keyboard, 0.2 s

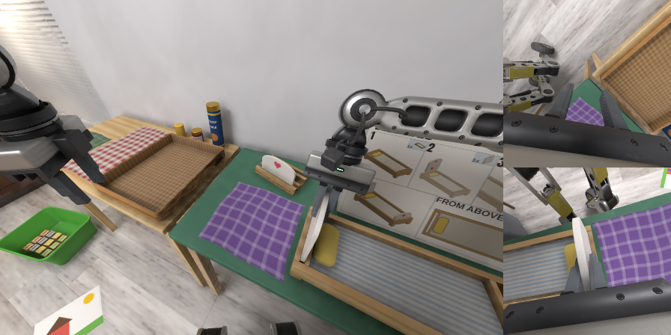R 147 307 207, -18 92 -35, -89 0 46, 10. L -312 240 218, 0 100 0, -14 0 99, 45. Base. Camera 481, 0 66 75, 100 0 0

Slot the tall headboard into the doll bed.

R> f5 x10
